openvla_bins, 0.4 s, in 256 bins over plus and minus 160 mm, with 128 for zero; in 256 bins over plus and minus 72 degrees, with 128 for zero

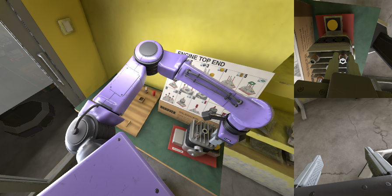R 83 944 517, -61 79 8, -68 -57 47, 94. L 285 172 456, 0 64 77, -56 63 -53, 21. Base. Head 48 50. Camera 1489, 0 -64 -77

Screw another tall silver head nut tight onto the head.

128 128 128 128 128 128 255 128 128 129 128 71 60 57 128 128 128 128 128
